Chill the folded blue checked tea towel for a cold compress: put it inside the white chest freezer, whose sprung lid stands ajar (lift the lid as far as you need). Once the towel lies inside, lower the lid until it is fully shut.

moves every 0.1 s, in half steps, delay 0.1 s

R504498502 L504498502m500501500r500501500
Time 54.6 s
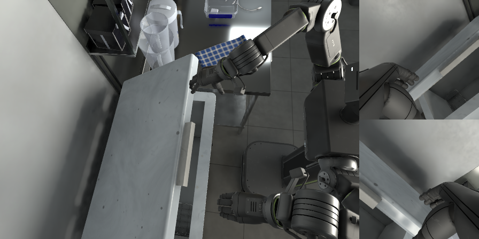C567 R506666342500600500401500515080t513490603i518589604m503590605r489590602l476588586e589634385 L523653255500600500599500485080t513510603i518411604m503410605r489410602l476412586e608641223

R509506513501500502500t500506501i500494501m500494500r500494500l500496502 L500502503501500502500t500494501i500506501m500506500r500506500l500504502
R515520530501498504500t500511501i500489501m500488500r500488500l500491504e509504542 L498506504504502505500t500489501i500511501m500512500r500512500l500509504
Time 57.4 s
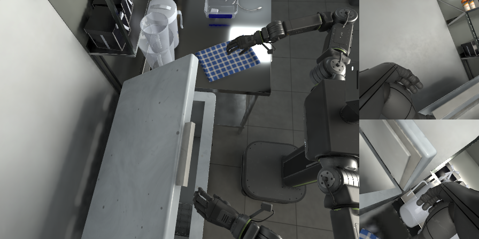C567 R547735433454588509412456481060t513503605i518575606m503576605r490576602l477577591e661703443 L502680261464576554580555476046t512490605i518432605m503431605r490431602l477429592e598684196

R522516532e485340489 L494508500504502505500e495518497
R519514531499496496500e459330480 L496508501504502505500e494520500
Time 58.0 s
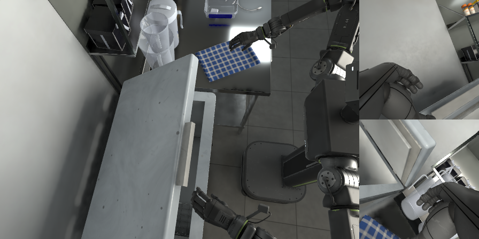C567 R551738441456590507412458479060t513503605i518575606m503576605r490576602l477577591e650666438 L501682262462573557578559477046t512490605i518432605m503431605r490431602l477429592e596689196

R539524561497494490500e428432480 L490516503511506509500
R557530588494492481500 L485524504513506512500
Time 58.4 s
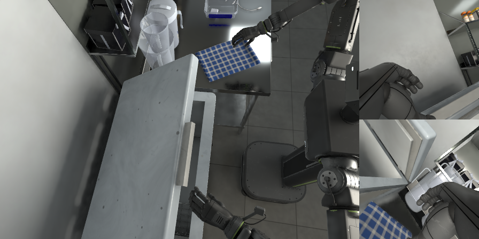C567 R558743453463593503409465476060t513503605i518575606m503576605r490576602l477577591e637655435 L498686262460566564573565479046t512490605i518431605m503431605r490431602l477429592e595694195

R574544605493490467500 L480532507517508514500
R571554599494490468500e424528525 L480532507517508514500
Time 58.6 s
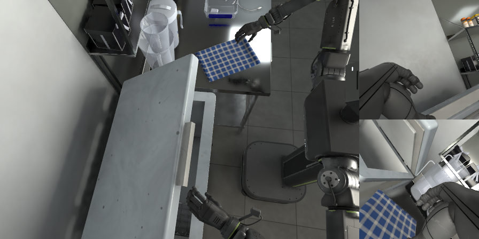C567 R564746462472596500407473473060t513503605i518575606m503576605r490576602l477577591e630655436 L496688263459561568570569480046t512490605i518431605m503431605r490431602l477429592e593696195

R567568588495492470500e433546533 L481530506516508515500
R558576574498492473500e447560537 L481528506516506515500
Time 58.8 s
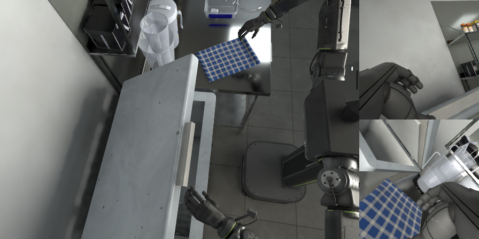C567 R568750468479598498406479472060t513503605i518575606m503576605r490576602l477577591e627656437 L495690264458557571567572482046t512490605i518431605m503431605r490431602l477429592e593697195

R547580555500494479500e464564535 L483526504514506514500e478542505
R534576537501494483500e479560531 L486522502512506511500e480556507
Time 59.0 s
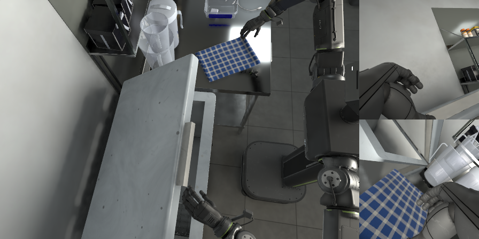C567 R574759476488599497406488469060t513503605i518575606m503576605r490576602l477577591e620664442 L492693265457551575563576484046t512490605i518431605m503431605r490431602l477429592e590701196

R524566519502496487500 L490520498509504508500e485562507
R516552510504498492500 L495514497508502506500
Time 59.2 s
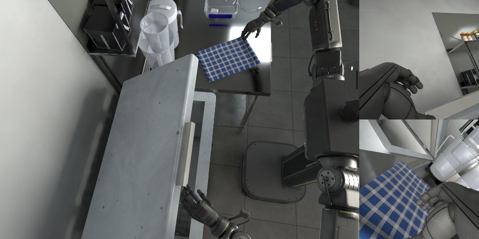C567 R576765478492600497406491467060t513503605i518575606m503576605r490576602l477577591e619669444 L491694265457548577560578485046t512490605i518431605m503431605r490431602l477429592e589706197

R511532504
L500504497
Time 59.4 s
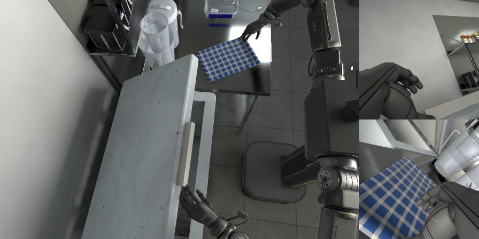C567 R577768478494600497406493467060t513503605i518575606m503576605r490576602l477577591e619670445 L490695265457546578560579486046t512490605i518431605m503431605r490431602l477429592e588708197

hold
hold
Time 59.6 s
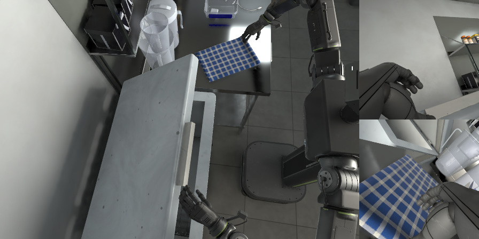C567 R578769479494600498406494467060t513503605i518575606m503576605r490576602l477577591e619671445 L490696265457545578559580487046t512490605i518431605m503431605r490431602l477429592e588710197

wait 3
L506496498
R503496497
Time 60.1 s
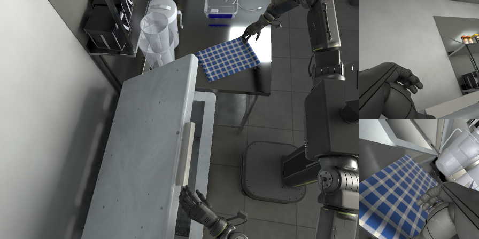C567 R578769479494600498406494467060t513503605i518575606m503576605r490576602l477577591e619671445 L490696265457545578559579487046t512490605i518431605m503431605r490431602l477429592e588710197

hold
hold
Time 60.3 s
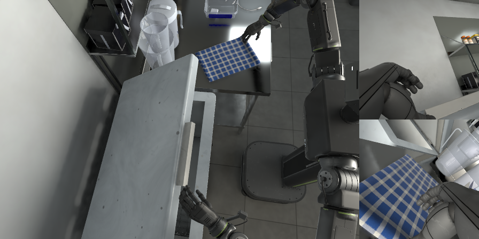C567 R578769478494600498406494467060t513503605i518575606m503576605r490576602l477577591e619671445 L491695265457545578559580487046t512490605i518431605m503431605r490431602l477429592e588710197

hold
R502516499 L496506508
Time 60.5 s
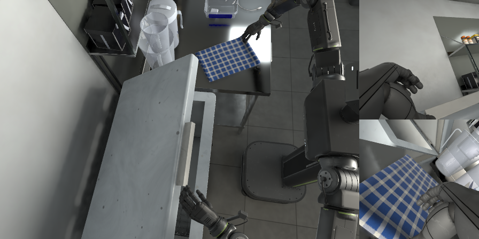C567 R578769478494600498406494467060t513503605i518575606m503576605r490576602l477577591e619671445 L491695265457545578559580487046t512490605i518431605m503431605r490431602l477429592e588710197

R502536499 L490514522
R502560499500502500500 L481524540e462538520
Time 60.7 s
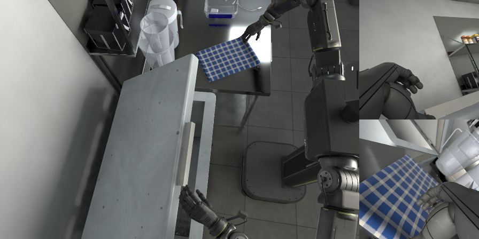C567 R578771478494600498406493467060t513503605i518575606m503576605r490576602l477577591e619673446 L490696266457545578559580487046t512490605i518431605m503431605r490431602l477429592e587711198

R502574499 L476528552e455548525
R503572497 L476528552
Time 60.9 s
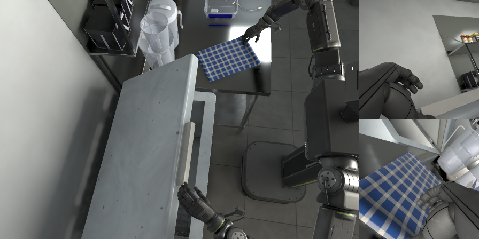C567 R578777478494600498406494468060t513503605i518575606m503576605r490576602l477577591e620678448 L488699270457545578559579487046t512490605i518431605m503431605r490431602l477429592e584715199

R503562497500502500500 L479522544
R503546497 L486516533
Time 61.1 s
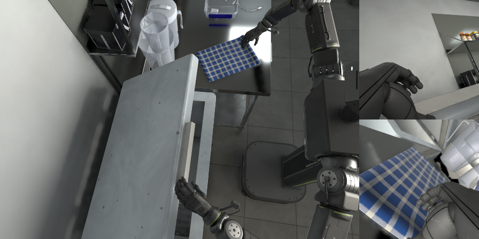C567 R578783478494600498405494468060t513503605i518575606m503576605r490576602l477577591e621682449 L485701274457545578559579487046t512490605i518431605m503431605r490431602l477429592e580717201

R503530497 L491512523
R503516497
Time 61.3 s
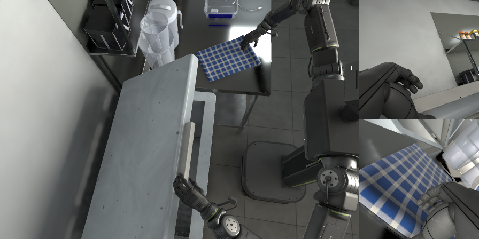C567 R578786478494600498405494469060t513503605i518575606m503576605r490576602l477577591e621684449 L484702276457545578559579487046t512490605i518431605m503431605r490431602l477429592e579718202

R503508497 L498504504
hold
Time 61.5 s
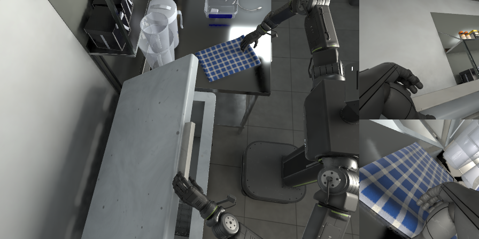C567 R578786478495600498405494469061t512502605i518575606m503576605r490576602l477577591e622685450 L484703277457545578559580487046t512490605i518431605m503431605r490431602l477429592e578718203

Rt501501500
hold
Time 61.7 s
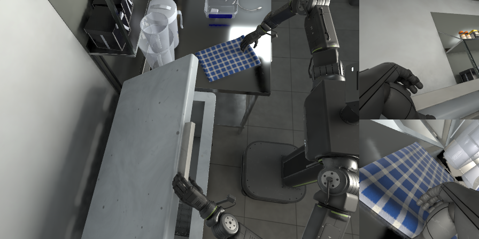C567 R578786478495600498405495469061t512502605i518575606m503576605r490576602l477577591e622685450 L484703277457545578559580487046t512490605i518431605m503431605r490431602l477429592e578719203

Rt501502500
hold
Rt501502500
hold
Rt502502500 L503498503
hold
Rt502503500
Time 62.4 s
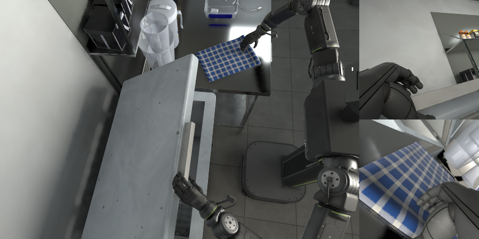C567 R578786478495600498405495469061t512502604i518576606m503576605r490576602l477577591e622685450 L484703277457545578559580487046t512490605i518431605m503431605r490431602l477429592e577719203

hold
hold
R499504498t501508501i500496500m500495500r500495500l500495501 Lt500495500i500505500m500505500r500505500l500504500
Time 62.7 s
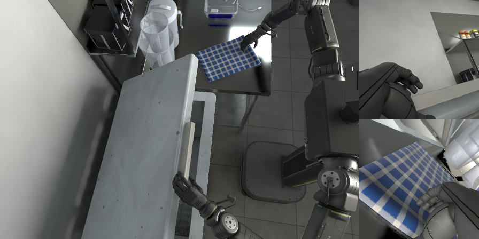C567 R578786478495600498405495469061t512502604i518576606m503576605r490576602l477577591e622685450 L484703278457545578559580487046t512490605i518431605m503431605r490431602l477429592e577719203

R497502497 L500498500
R495502497m500495500r500495500l500494500 L498496501t500495500i500505500m500505500r500505500l500504500
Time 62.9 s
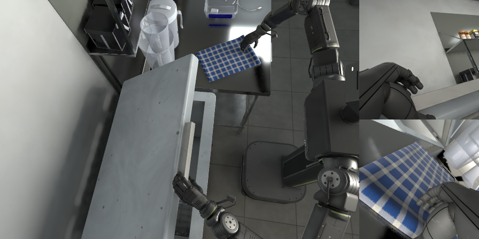C567 R578786478495600498405495469059t512502604i518574606m503574605r490574602l477574592e622685450 L484703278457545578559580487042t512488605i518434605m503433605r490433602l477431592e577719203

R493502495t500506500i500496500m500495500r500495500l500496500 L498496501t500499500i500501500m499500500r500504500l500504500
R492502496t500505500i500496500m500495500r500495500l500496500 L497494503502500499500t501486497i500508499m500504499
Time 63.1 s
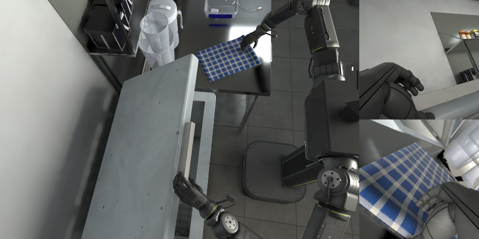C567 R577786478495600498405495469054t512505605i518571606m503571605r490570602l477570592e621685450 L483702278457545578559580487036t512485605i518437605m503436605r490436602l477434592e577718203

R492502496i500496500m500495500r500495500l500495500 L494490502t500498500i500502500m500502500l500501500
R495502497t500505500i500496500m500495500r500495500 L488480502503498497500t501489498i500507499m500504500l500501500
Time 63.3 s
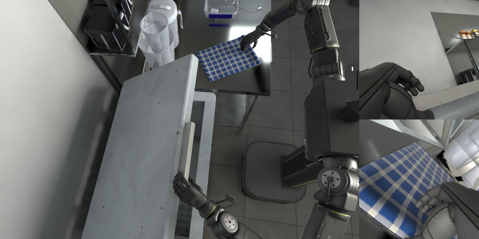C567 R576786477495600498405494469050t512506604i518569606m503568605r490568602l477569592e621685450 L483702278457545578559579487030t512482604i518440605m503437605r490438602l477436592e577718203

R495502497t500506500i500495500m500495500r500495500l500496500 L479466503502498496500t500501500i500498500m500500501
R495502497i500495500m500495500r500495500l500495500 L464450504502496493500
